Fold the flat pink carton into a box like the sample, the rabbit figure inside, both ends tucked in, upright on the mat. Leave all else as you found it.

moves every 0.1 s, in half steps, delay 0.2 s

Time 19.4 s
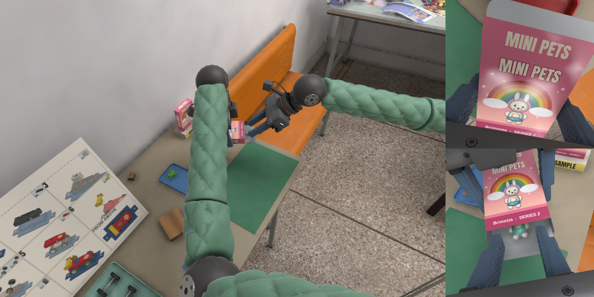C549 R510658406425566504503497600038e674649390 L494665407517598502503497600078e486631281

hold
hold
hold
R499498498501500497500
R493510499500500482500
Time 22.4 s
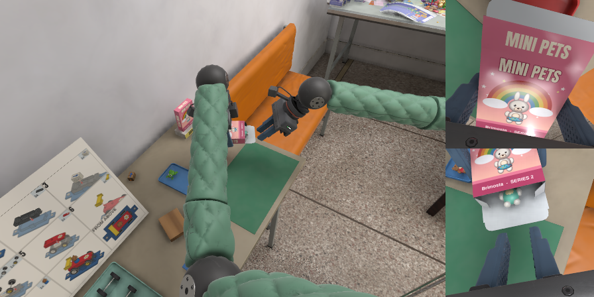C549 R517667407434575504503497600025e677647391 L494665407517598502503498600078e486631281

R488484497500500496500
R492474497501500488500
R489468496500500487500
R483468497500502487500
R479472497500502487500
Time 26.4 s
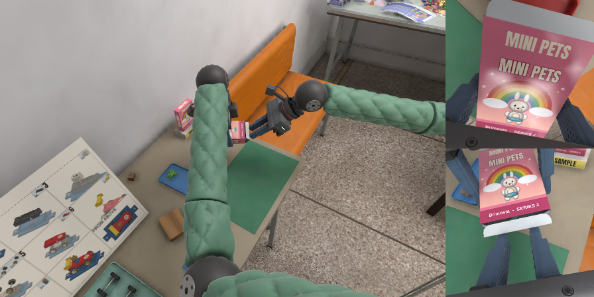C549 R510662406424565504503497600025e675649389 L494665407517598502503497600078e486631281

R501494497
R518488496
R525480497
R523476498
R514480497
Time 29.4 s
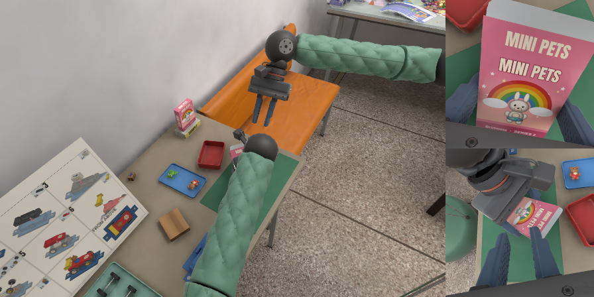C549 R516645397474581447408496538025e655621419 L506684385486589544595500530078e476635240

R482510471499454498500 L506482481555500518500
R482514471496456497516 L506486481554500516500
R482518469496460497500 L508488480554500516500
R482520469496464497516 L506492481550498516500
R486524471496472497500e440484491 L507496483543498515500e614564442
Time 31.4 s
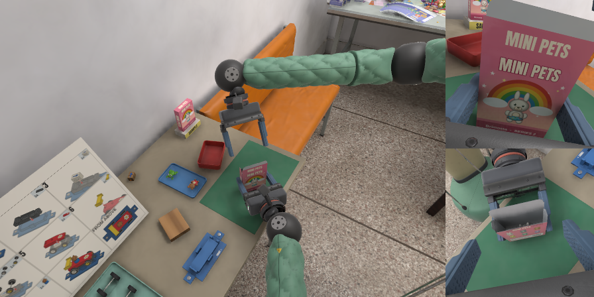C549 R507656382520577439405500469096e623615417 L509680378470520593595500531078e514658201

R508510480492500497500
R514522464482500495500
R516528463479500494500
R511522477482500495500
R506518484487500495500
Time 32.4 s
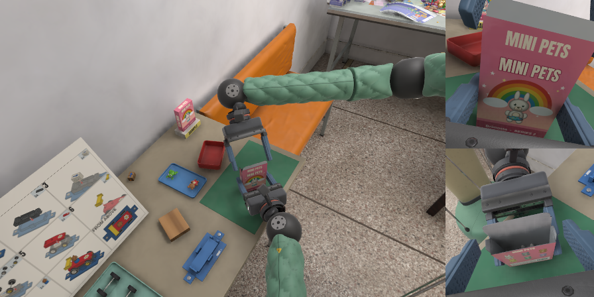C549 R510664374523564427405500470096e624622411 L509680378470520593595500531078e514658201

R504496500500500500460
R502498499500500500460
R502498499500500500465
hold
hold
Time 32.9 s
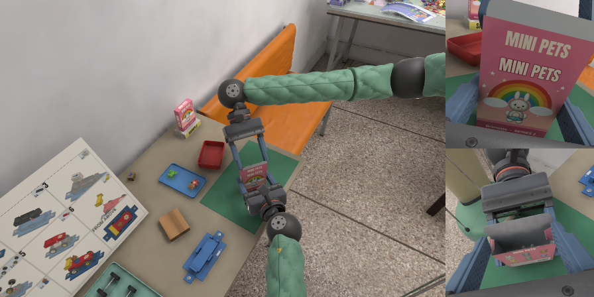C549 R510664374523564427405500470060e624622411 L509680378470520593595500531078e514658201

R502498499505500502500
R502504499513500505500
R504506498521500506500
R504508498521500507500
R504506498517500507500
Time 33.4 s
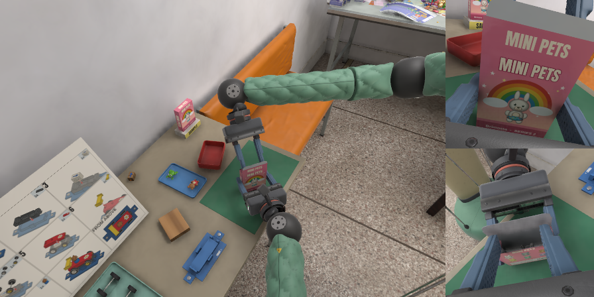C549 R510664374522568430405500469047e624622412 L509680378470520593595500531078e514658201

R502502499508500503500
hold
hold
R502484499495500498500
R502470499489500496478
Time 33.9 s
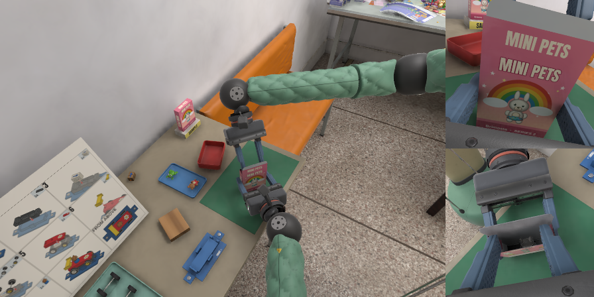C549 R510666374520576438405500469047e625621413 L509680377470520593595500531078e514658201

R502458499485500496500
R505454497482500495500
R509460487484500494500
R510472475487500495500e493502495
R511488468
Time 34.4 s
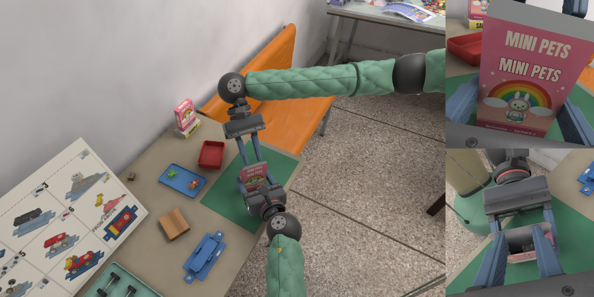C549 R510658374522569431405500469025e625620413 L509680378470520593595500531078e514658201

R512500470497500499500
R508510480
R505516496498500501500
R499512512495500498500
R495506522490500498500
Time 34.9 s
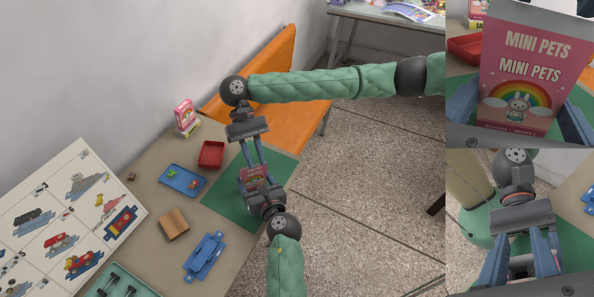C549 R512657367524564427405500469025e626623411 L509680377470520593595500531078e514658201

R493508526488500497500e478484504
R494516525488500497500e475474512
R494516525489500496500e473482504
R498518519489500496500e476498492
R498512514e478502491
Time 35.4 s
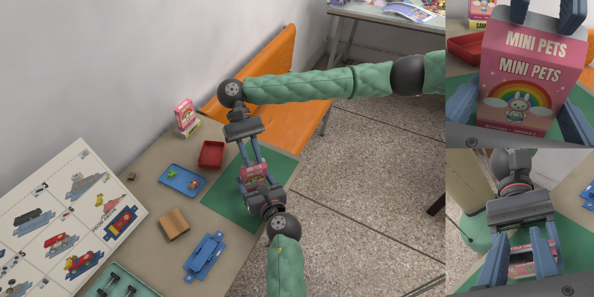C549 R510660372525557422405500469025e623620413 L509680378470520593595500531078e514658201

R499508512
R498506510
R499508507
R502510504
R502508504
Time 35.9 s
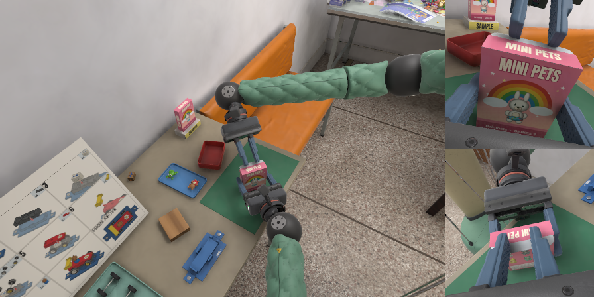C549 R509664376526552419405500469025e620620412 L509680377470520593595500531078e514658201

R501496506503500501500
R501482506
R500480504503500501500
R503484501
R505492496
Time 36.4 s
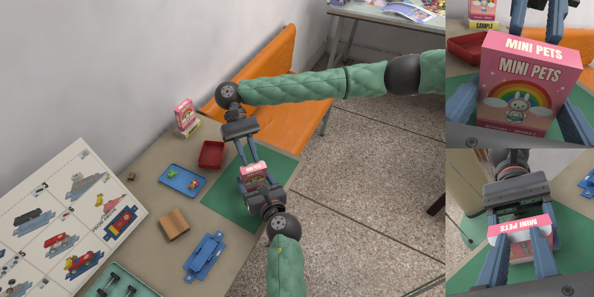C549 R509665378526553419405500469025e620620412 L509680378470520593595500531078e514658201

R506498490
R505500488
R506500490
R506500490
R505498491
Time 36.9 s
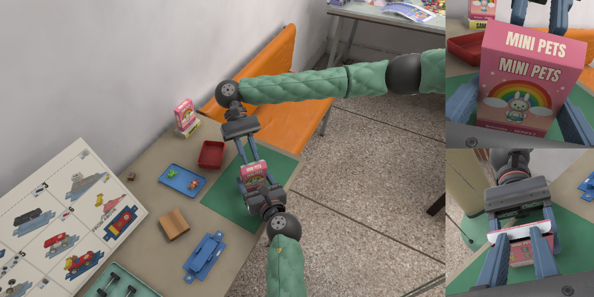C549 R509663376526554420405500469025e621620412 L509680377470520593595500531078e514658201

R505494491
R505490491
R505488491505500502500
R505486493512500505500
R505480496517500507500
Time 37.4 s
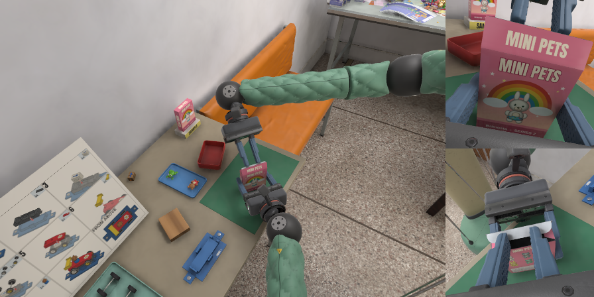C549 R510663375526554420405500469025e622620412 L509680377470520593595500531078e515658201

R505476496521500506500
R506478484518500505500
R510488475513500505500e503490510
R509500478511500504500
R507508488
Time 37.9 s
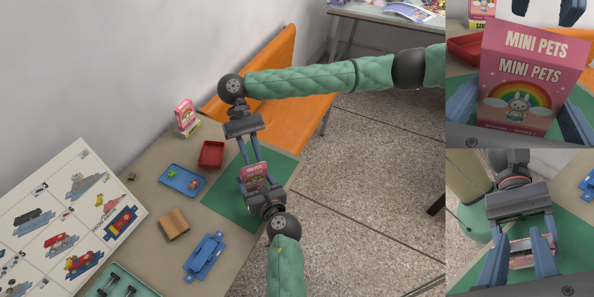C549 R510658372523566429405500469025e624617415 L509680378470520593595500531078e514658201

R503510501504500503500
R498508514505500502500
R495508518507500501500
R496510515508500503500
R498510510
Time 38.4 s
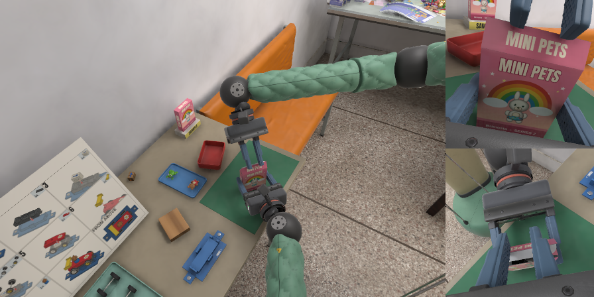C549 R511661371521571433405500469025e625616417 L509680378470520593595500531078e514658201

R501510506
R502512504
R503512501
hold
hold
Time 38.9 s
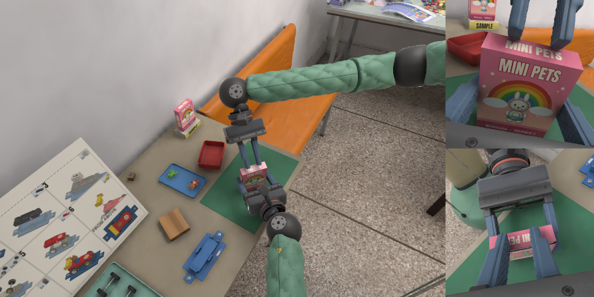C549 R510664374521574436405500469025e625616416 L509680378470520593595500531078e514658201

R504502498 L502496499500500500490
L502496499500500500518
hold
hold
hold
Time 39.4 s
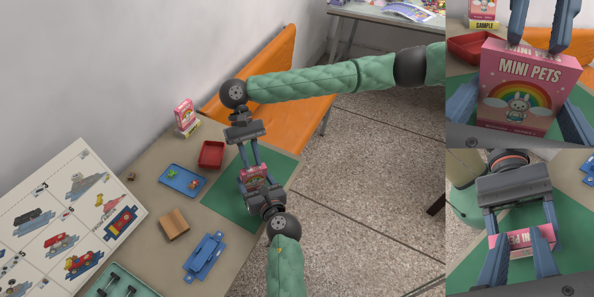C549 R510665374521574436405500469025e625617416 L509680377470520593595500531078e514658201

hold
hold
R506502499
R509502500
R509500500 L504498498
R507494501 L505496491
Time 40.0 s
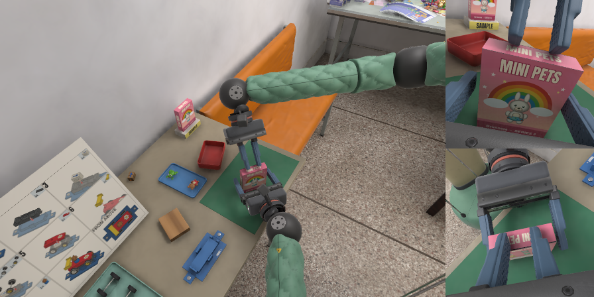C549 R510665374521574436405500469025e625617416 L509680377470520593595500531096e514658201

R505488502500500500509 L509490482501500502503
R503472505 L514482464
R499458512500500500527 L518472449502500499508
R491446522 L520460437
R487444533500500500519 L525450432500500500506
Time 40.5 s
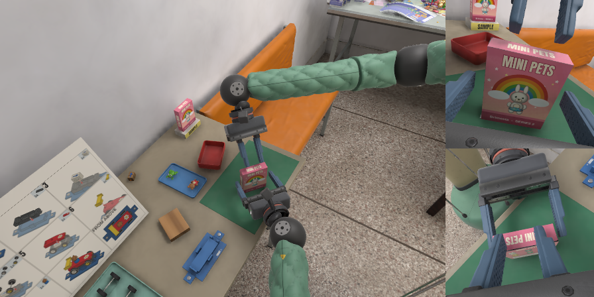C549 R511661375521574436405500469044e626616417 L511678372470520593595501531104e514657197

R486450536 L520448441
R488458535e476470510 L517454454
R493472526 L512466470
R497482517 L509478482
R499492507 L505486493
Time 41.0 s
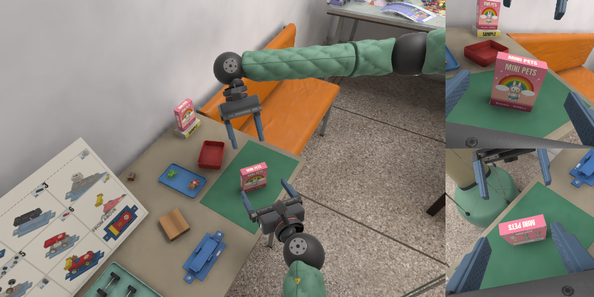C549 R507649384521574436405500469070e622608421 L516665356470520593595500531110e511649181

hold
L502498499
hold
hold
hold
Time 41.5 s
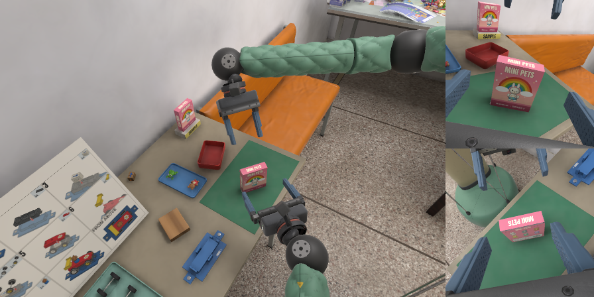C549 R506648385521574436405500469070e622608421 L516664355470520593595500531110e511648180

hold
hold
hold
hold
hold
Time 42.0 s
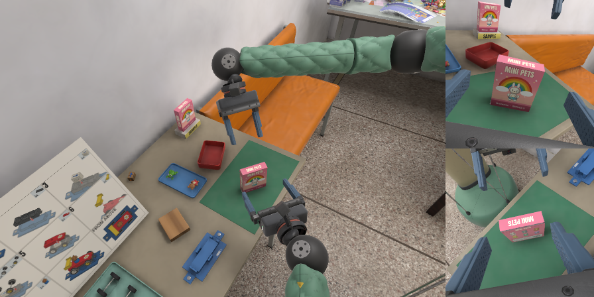C549 R506648385521574436405500469070e622608421 L516664355470520593595500531110e511648180

hold
hold
hold
hold
hold
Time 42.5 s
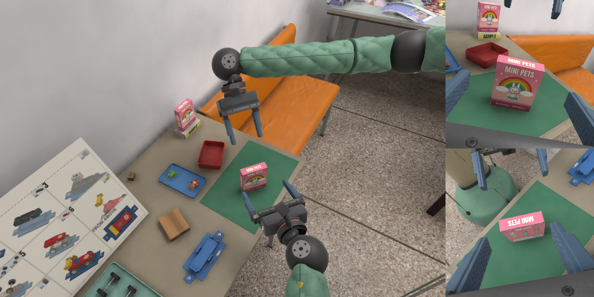C549 R506648385521574436405500469070e622608421 L516664355470520593595500531110e511648180

hold
hold
hold
hold
hold
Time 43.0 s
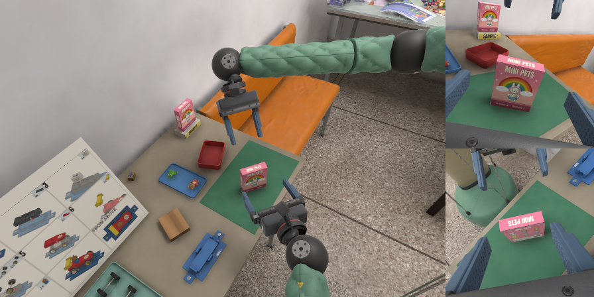C549 R506648385521574436405500469070e622608421 L516664355470520593595500531110e511648180

done
